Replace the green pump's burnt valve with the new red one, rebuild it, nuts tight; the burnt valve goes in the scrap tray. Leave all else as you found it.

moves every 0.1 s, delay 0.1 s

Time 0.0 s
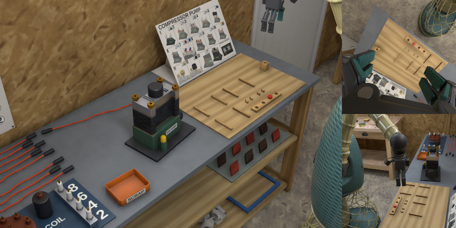C538 R599717679500600500452500412112e615617567

hold
Re508496503
Re520491507
Re528488510
Re531488511
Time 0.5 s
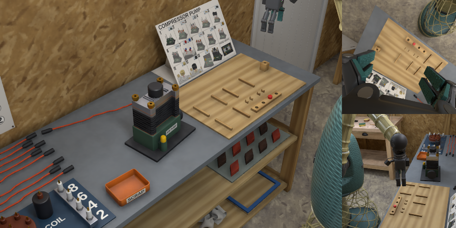C538 R599717679500600500452500412112e619616569

Re531489512
R498500498500501500500e526491510
R490499492500506500500e507497498
R480498484500513500500e485504483
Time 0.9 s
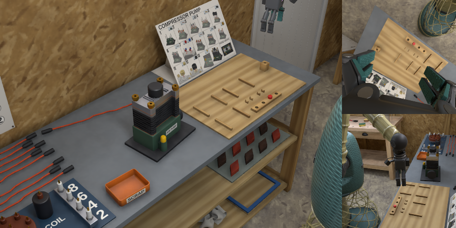C538 R598717678500600500451500413112e631611574

R467497474500520500500e473509471
R458497467500526500500e469512466
R455497465500529500500e480508470
R453496464500530500500e497501480
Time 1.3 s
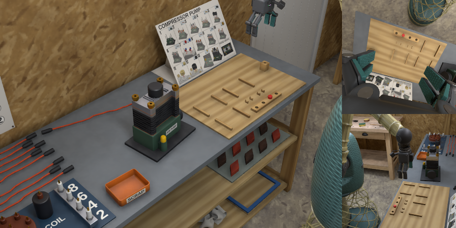C538 R583716667500600501425501434112e621614562

R453496463500530501500e507497488
R453497463499530501500e510497494
R453498464499530501500e508497498
R452499464500530501500e507497501
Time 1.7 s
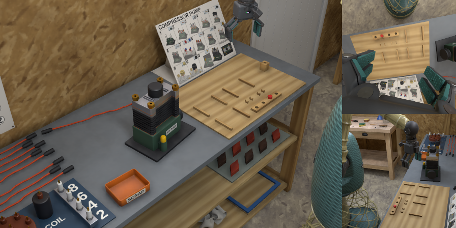C538 R562715650501600500403501475112e621615555

R452500464500530501500e504498504
R453501463499530501500e501499507
R452504464499530501500e498500510
R452506464500530501500e495502512
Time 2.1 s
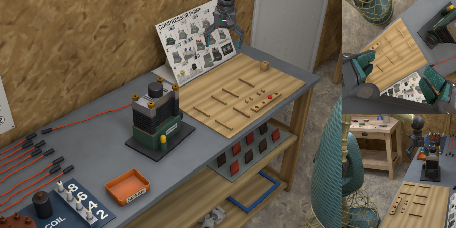C538 R542716634501600500402501521112e621615555

R453507464500530501500e493503513
R453507464499530501500e489504515
R452508464499530502500e486506516
R453508465500530502500e484508515
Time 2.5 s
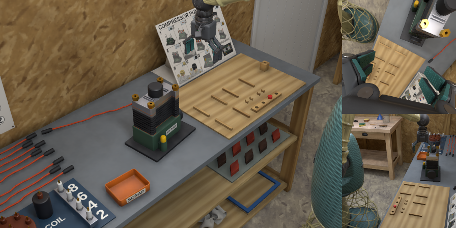C538 R521719618501600500422501562112e617616559

R454508465500529501500e481510513
R457507467500527501500e479511511
R466506474500522501500e483509508
R477503483499515501500e489507507
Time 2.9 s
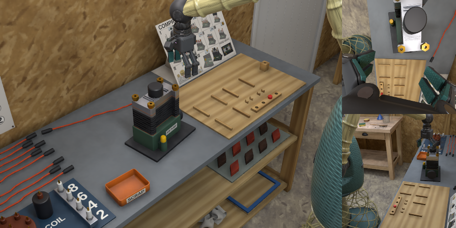C538 R502723603501600501455500589112e608621564

R489501492499507501500e495503505
hold
hold
R500499500
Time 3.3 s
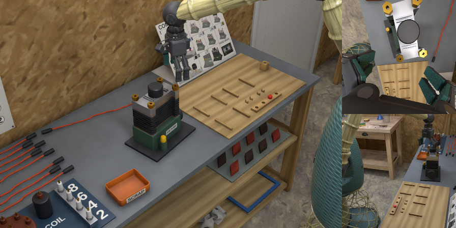C538 R498724600501600500464500593112e604623565

hold
R500500500500500501460
R500502500500500501460
R499506500500500500460
R499509500500500500460
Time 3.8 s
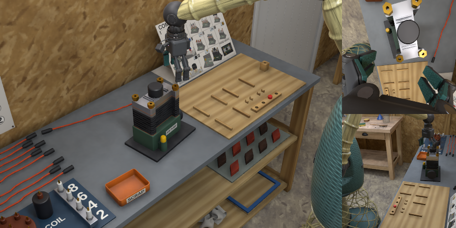C538 R498724600500600500463500593100e605623565

R499510500500500500460
R499509500500500500474
R499510500
R499511500
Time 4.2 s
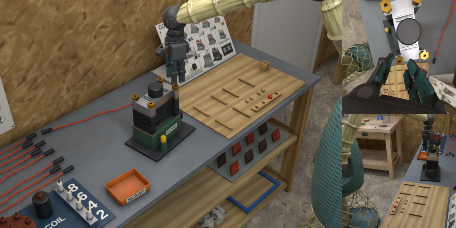C538 R497728600500600500463500593033e603624566

R500510499
R500511499
R500515500
R499513500
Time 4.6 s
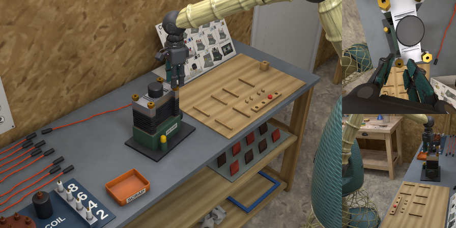C538 R497733600500600500463500593034e601625566

R500507500500500500466
hold
hold
hold
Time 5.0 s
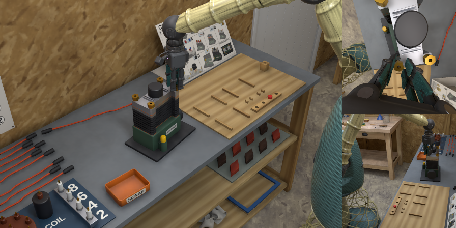C538 R497737600500600500463500593023e600626566

R499500499500499500500
R499500499500490500500
R499500499500476500500e505498522
R499500499500463500500
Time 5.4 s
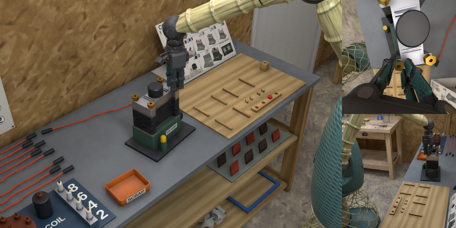C538 R497737600500600500458500591022e600626567

R499500499500452500500
R499500499499446500500e510501549
R499500499499444500500
R499501499498444500500
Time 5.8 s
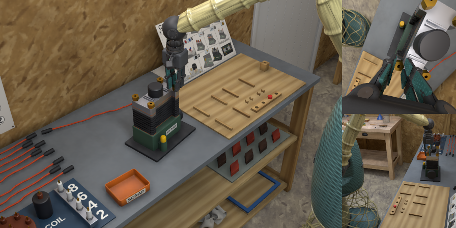C538 R497736600500600501410500545022e603625583

R499501499499444500500e507510551
R499501499499444500500
R499501499499444499500
R499501499499444499500e503518546
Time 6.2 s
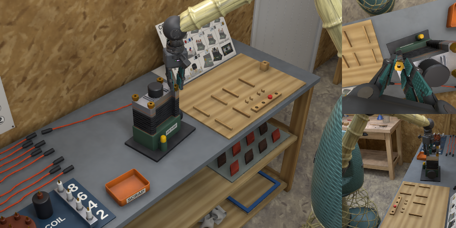C538 R497736600500600501407500462022e607629603

R499501499499444500500
R499501499498444500500
R499501499499444500500e501523540
R499501499499444500500
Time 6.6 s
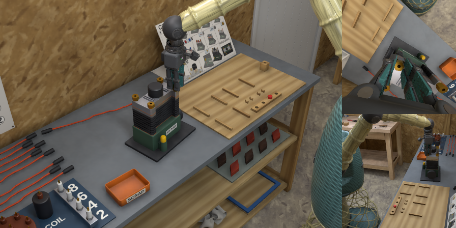C538 R497736600500600501467501406022e608636620

R499502499499444500500
R499502499499444500500e498526532
R499502499499444499500
R499502500499444499500
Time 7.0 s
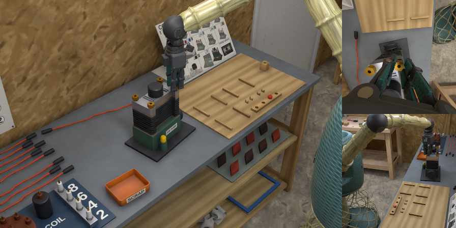C538 R497736600500600501548501412022e608646634

R499502499499444500500e497526526
R499502499499444500500
R499502500499443500500e496526522
R499502499499444499500
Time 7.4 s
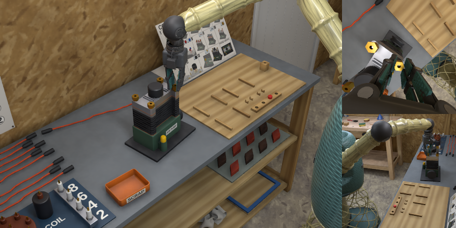C538 R497736600500600501598500478022e607655644

R499502499499446499500e496524517
R499502499499447500500
R499502499499447500500e496522514
R499502499499448500500
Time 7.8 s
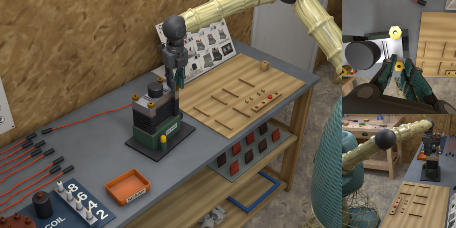C538 R497736600500600501582500557022e606665651

R499502499499452500500e496519511
R499502499499459500500
R499502499499469500500
R499502499500480500512
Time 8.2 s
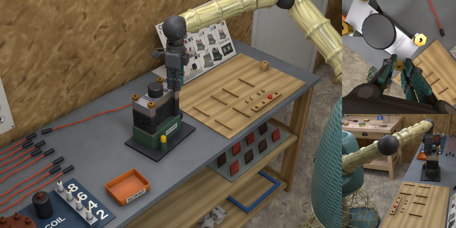C538 R497736600500600500525500597022e604672656

R499502499500490500500
Re499506503
hold
hold
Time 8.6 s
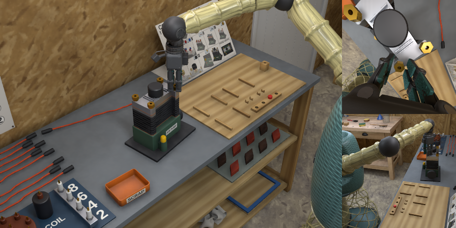C538 R497736600500600500507500600034e603674657

R500500500
hold
hold
hold
R500500499500515500500
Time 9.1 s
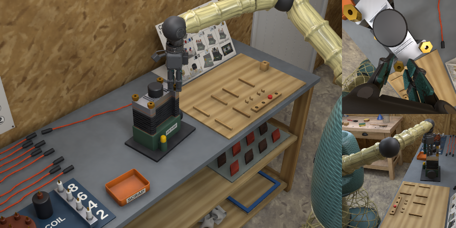C538 R497736600500600500507500600034e603675657

R500500499500531500500
R500499499500542500500e503486493
R500499500500549500500
R500500501500552500500e504482490
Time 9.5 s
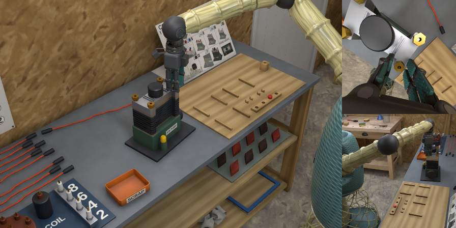C538 R497736600500600500546500589034e604671655

R500499499500553501500
R500499499500554500500e504481487
R500499500500554500500
R500500500501554500500e503480484
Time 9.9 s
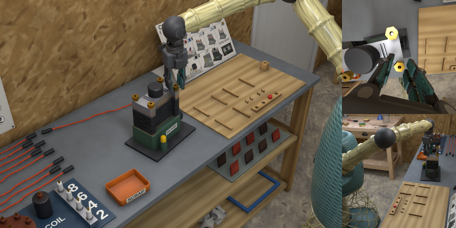C538 R497736600500600500596500528034e606662649

R500499499501554500500
R500499499500555500500
R500499500500556500500e503478479
R500499500500556500500
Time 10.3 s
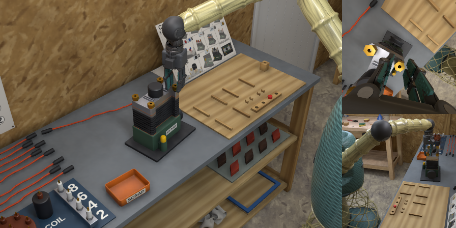C538 R497737600500600500585500448034e607652641

R500499500500556500500e502477475
R500499499501557500500
R501499499501557500500e501477470
R500499499500556500500
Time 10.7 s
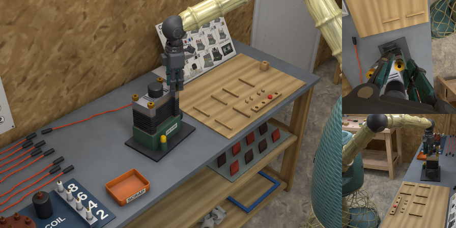C538 R497737600500600500516500401034e608642630

R500500500500556501500
R500500500501557500500e499480462
R500499499501557500500
R500499500500556500500
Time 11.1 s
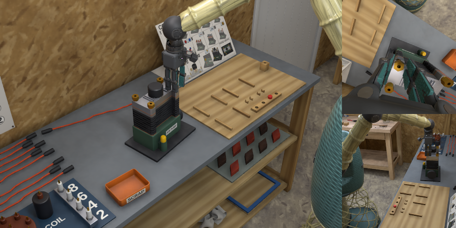C538 R497737600500600500435500424034e608633615

R500499500500556500500e496486458
R500499499500554500500
R500500499500549500500e495492462
R500499500501540500500
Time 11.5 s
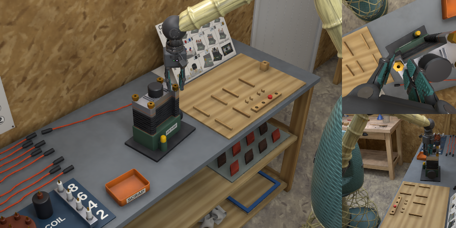C538 R497737600500600500400500499034e605627596

R500499500501530500500
R500499500500519500466
hold
R500500501500501500500
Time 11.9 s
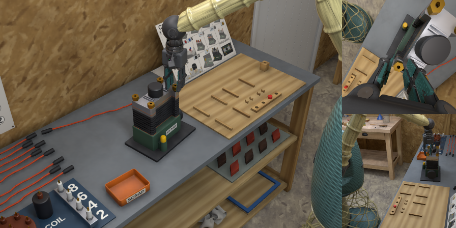C538 R497736600500600500411500546033e604625584

R499500499
R499501499500492501500
R499501499500477501500e504502521
R499501499500462500500
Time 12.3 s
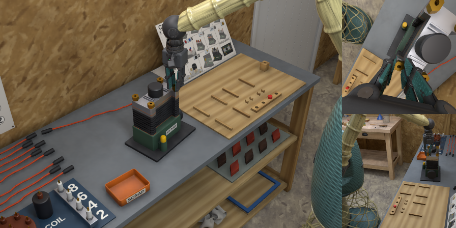C538 R497736600500600500410500543022e604625585

R499501500500450500500e507508543
R499501499499444500500
R499501500499442500500
R499501499499442500500e505517548
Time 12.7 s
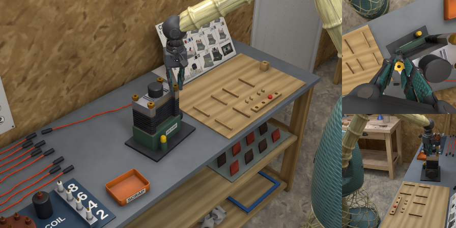C538 R497736600500600501403500476022e606628601

R499501499499442500500
R499501499499442500500
R499502499499442500500e501523542
R499502499499441500500
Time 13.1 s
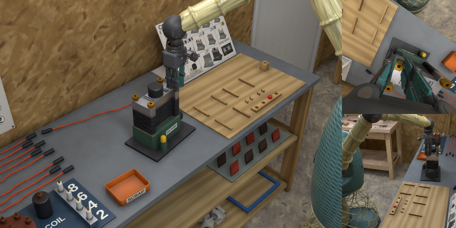C538 R497736600500600501456501410022e608635619

R499502500499441500500
R499502500499442500500e499527534
R499502500499442500500
R499502500499442500500e497527529
